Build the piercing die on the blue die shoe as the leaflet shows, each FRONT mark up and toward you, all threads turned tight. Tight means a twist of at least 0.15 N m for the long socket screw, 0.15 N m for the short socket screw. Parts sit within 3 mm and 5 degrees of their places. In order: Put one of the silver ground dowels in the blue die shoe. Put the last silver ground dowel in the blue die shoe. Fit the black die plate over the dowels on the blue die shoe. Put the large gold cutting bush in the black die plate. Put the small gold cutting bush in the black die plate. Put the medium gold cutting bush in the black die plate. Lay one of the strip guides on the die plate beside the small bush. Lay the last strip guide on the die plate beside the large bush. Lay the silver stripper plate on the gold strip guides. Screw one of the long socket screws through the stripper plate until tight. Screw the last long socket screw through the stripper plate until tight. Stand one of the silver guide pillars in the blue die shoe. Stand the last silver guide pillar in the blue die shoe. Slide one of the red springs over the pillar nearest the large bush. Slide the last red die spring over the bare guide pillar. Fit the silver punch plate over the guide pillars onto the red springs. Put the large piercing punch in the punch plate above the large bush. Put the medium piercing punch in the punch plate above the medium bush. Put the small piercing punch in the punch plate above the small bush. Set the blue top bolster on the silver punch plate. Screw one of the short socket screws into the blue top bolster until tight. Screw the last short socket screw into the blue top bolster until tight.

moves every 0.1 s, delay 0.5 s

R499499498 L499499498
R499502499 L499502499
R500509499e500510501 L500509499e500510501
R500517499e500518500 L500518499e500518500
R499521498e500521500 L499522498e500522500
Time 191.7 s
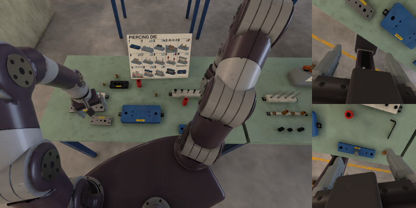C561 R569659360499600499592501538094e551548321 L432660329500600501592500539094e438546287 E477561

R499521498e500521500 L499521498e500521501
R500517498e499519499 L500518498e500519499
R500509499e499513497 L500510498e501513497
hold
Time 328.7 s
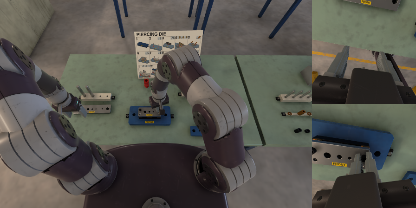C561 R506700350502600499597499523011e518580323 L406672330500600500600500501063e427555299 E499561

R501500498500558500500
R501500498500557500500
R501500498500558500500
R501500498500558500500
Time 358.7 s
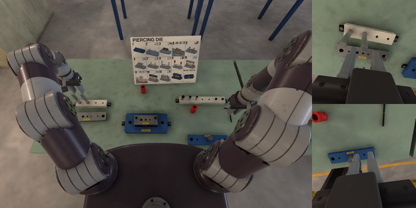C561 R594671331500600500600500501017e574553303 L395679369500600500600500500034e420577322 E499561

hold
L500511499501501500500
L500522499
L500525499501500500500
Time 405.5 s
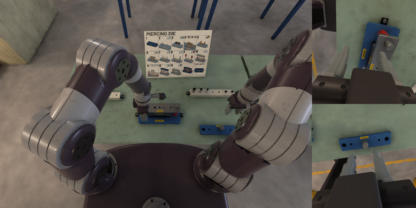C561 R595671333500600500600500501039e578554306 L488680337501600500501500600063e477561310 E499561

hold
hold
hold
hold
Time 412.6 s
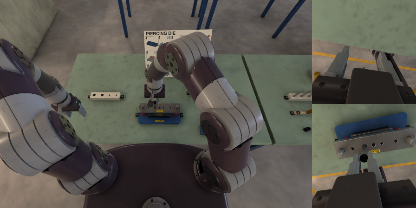C561 R501678350500600500600500499018e520563314 L405672330500600500600500501063e427556299 E499561

hold
hold
R501512499
R501524499
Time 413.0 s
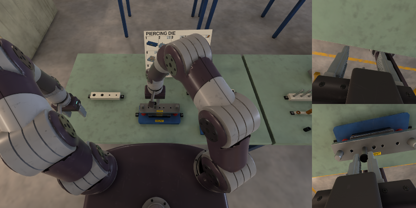C561 R501681350499600499600501499018e519566316 L405672330500600500600500501063e427556299 E499561

R500524499500500501500
R500518499
R500509499
R501502499
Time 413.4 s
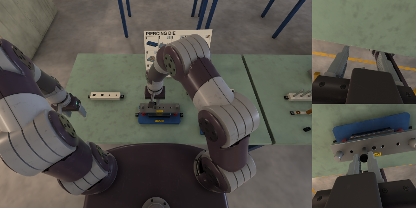C561 R501682350499600499600501499018e519566316 L405672330500600500600500501063e427556299 E499561

hold
hold
R501501499500500500510
R501501499500500500508
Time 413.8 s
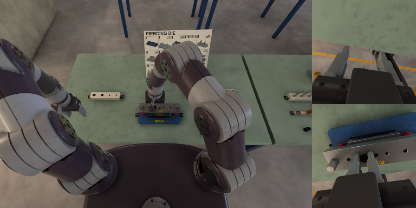C561 R501692350499600499600501499018e517574320 L405672330500600500600500501063e427556299 E499561

hold
hold
hold
hold
R504489501
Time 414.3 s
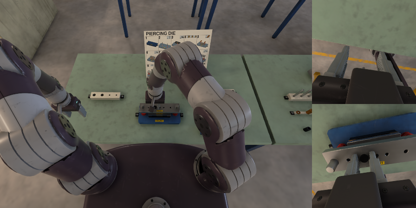C561 R501692350499600499600501499028e517574320 L405672330500600500600500501063e427556300 E499561

R511480505500499500500
R527481513500497500500
R542486521500495500505
R551492525500495500500
R554497527501495499500
R554500527501495499500
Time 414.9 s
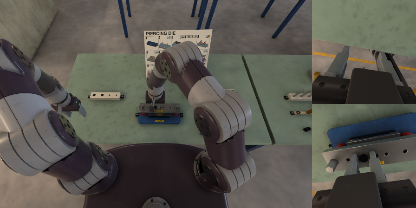C561 R501691350499600499600501499026e518573320 L405672330500600500600500501063e427556299 E499561

R553502527500495499500
R553504527500495499500
R554506527501495498500
R554509526501495498500
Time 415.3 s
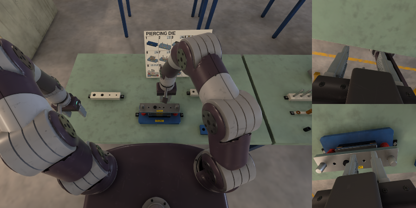C561 R517685359498600499600502505031e529569323 L405672330500600500600500501063e427556300 E499561

R553511526501495499500
R551514526501495499500
R548517524501495499500
R535520518501496499500
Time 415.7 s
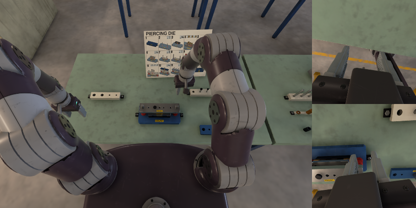C561 R540685371498600499599502513031e544573329 L405672330500600500600500501063e427556299 E499561

R522520511
R510511504502499499500
R503503500
R501499499501500499500
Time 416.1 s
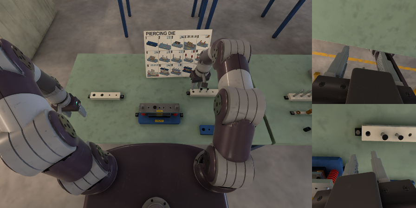C561 R563691383499600499598502520031e557584335 L405672330500600500600500501063e427556299 E499561

R500500499
hold
hold
hold
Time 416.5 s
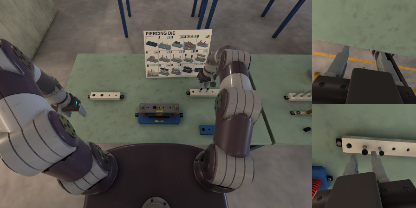C561 R574698388499600500597501524031e563594337 L405672330500600500600500501063e426556299 E499561

R501505499
R501512499
R500514499
R500511499
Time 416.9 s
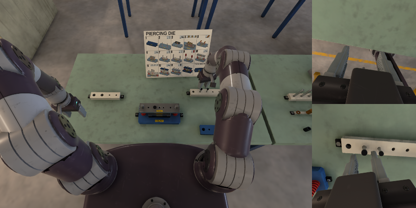C561 R574698388500600500597500524031e563595338 L405672330500600500600500501063e427556299 E499561

R500506499
R500501499500500500500
hold
R500499499500500500469
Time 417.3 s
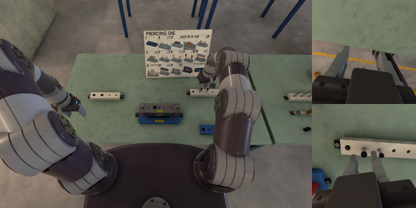C561 R574701388500600500597500524031e563597338 L405672330500600500600500501063e427556299 E499561

hold
hold
hold
hold
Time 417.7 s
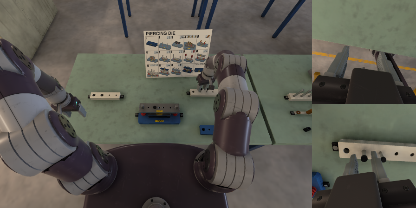C561 R574704388500600500597500524031e563600338 L405672330500600500600500501063e427556299 E499561

hold
hold
hold
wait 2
R501489499
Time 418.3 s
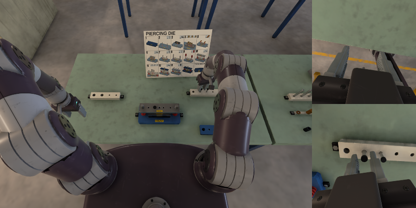C561 R574705388500600500597500524014e563600338 L405672330500600500600500501063e427556299 E499561

R500478499
R497471497500498500500
R493467494500495500500
R481463487499487500500
R468462480499480500500
R459468475499476500500
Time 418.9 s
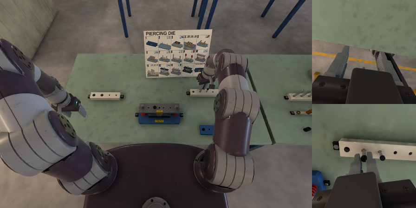C561 R574701388500600500597500524013e563598338 L405672330500600500600500501063e426556299 E499561

R454475472499475501500
R452480471499474501500
R451485470499474500500
R450489469499474500500
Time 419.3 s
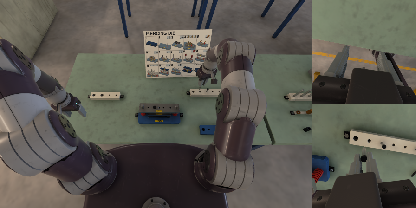C561 R568687385500600500592500538013e560585335 L405672330500600500600500501063e426556299 E499561

R450491469499474501500
R449494469499474501500
R449497469499473501500
R451500470500472501500
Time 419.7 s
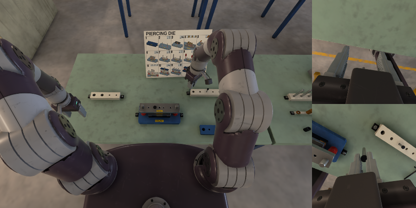C561 R548676373500600501571499570013e549569327 L405672330500600500600500501063e427556299 E499561

R454504471500473501500
R466510478499479501500
R481513487499486500500
R492509494500493501500
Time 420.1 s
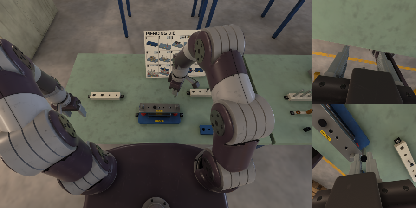C561 R523673359500600500534500594013e533561318 L405672330500600500600500501063e427556299 E499561

hold
hold
hold
hold
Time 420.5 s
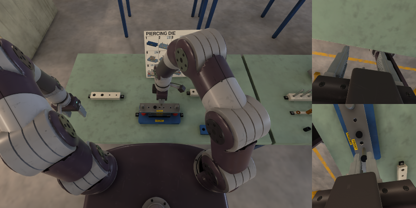C561 R509676350501600500505500600013e525561315 L405672330500600500600500501063e427556300 E499561

hold
R500504499
R500509500
R500509500500500500500
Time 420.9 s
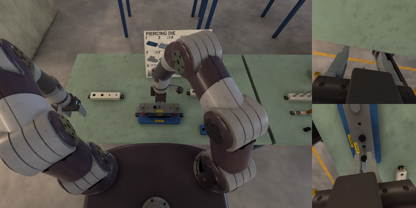C561 R507678349500600500501500600013e523562314 L405672330500600500600500501063e427556299 E499561

R501506499
R501502499500500500500
hold
hold
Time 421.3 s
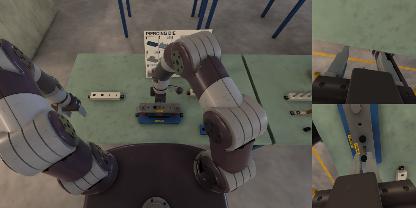C561 R507679349500600500501500600013e523563315 L405672330500600500600500501063e427556299 E499561

hold
R501512499
R501524499
R501524499
R501518498
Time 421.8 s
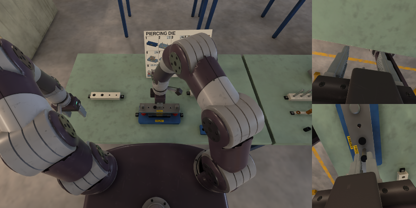C561 R507682350500600499501501600013e522565316 L405672330500600500600500501063e427556299 E499561

R501509498
hold
hold
R501500499500500500510
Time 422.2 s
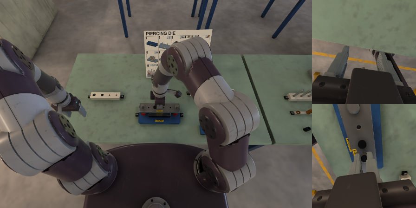C561 R507689350500600499501501600013e521570319 L405672330500600500600500501063e427556299 E499561

R501500499500500500508
hold
hold
hold
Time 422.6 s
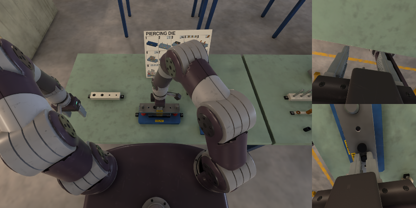C561 R507692350500600500501500600013e520573320 L405672330500600500600500501063e427556299 E499561

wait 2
R502489500
R507479502
R521476508
R536479516500500500506
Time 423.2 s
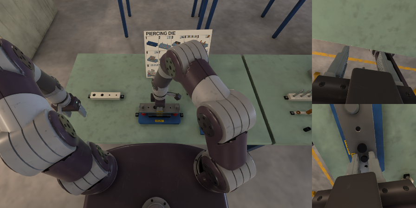C561 R507692350500600500501500600021e520573320 L405672330500600500600500501063e427556299 E499561

R546486521
R550493524
R551499525
R551502525
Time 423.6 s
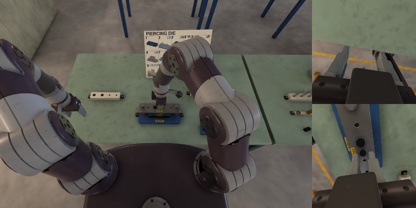C561 R509687351500600500501500600021e522570319 L405672330500600500600500501063e427556299 E499561

R551504524
R551505524
R550507523
R551509524
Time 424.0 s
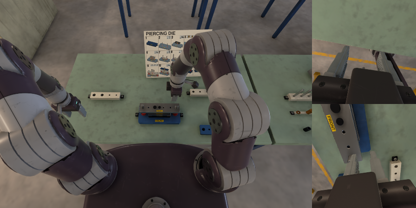C561 R529682361499600499501501600027e534566322 L405672330500600500600500501063e427556299 E499561

R551512524
R549514524
R547517522
R543520520
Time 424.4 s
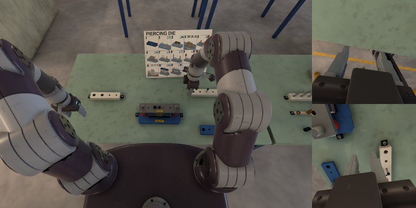C561 R551684372499600499501501600027e548571328 L405672330500600500600500501063e427556299 E499561

R531521514
R519519508
R509511503
R502503500
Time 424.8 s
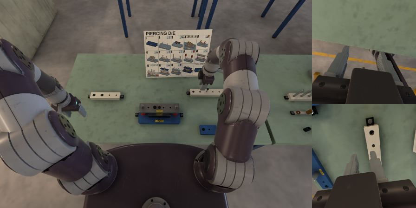C561 R572689382499600499501501600027e561582333 L405672330500600500600500501063e427556299 E499561

R500500499501500499500
hold
R500501499
R501506500
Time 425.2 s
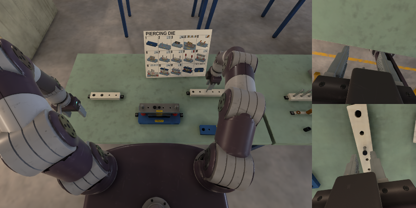C561 R584698388499600499501501600027e568596336 L405672330500600500600500501063e426556299 E499561

R501512500
R500513499
R500511499500500500500
R500506499
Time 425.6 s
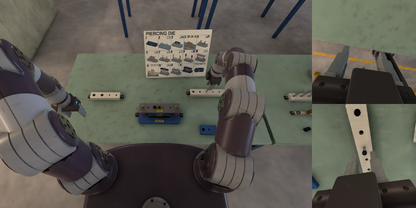C561 R584698388500600500501500600027e569597337 L405672330500600500600500501063e427556299 E499561

hold
hold
R500499499500500500472
R500499499
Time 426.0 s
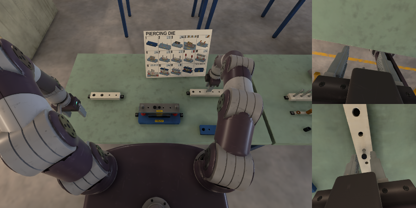C561 R584703388500600500501500600027e569601337 L405672330500600500600500501063e426556299 E499561

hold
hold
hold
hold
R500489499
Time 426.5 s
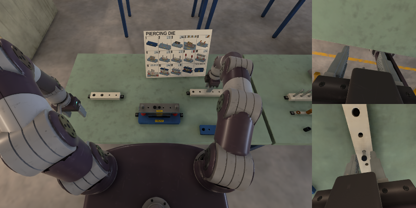C561 R585705388500600499501501600020e569602338 L405672330500600500600500501063e427556299 E499561

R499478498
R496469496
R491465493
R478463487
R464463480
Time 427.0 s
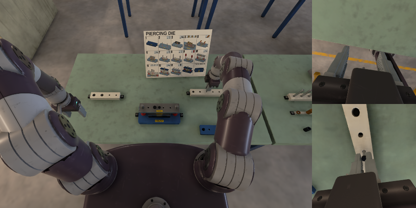C561 R585704388500600499501501600010e569602337 L405672330500600500600500501063e426556299 E499561

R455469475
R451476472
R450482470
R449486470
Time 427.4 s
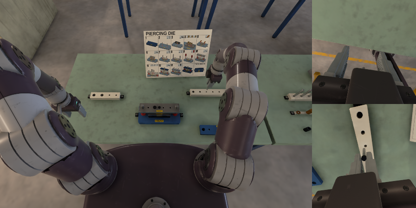C561 R581690386500600500501500600011e567591335 L405672330500600500600500501063e426556299 E499561

R448489470
R447492469
R447495469500500501500
R447497469
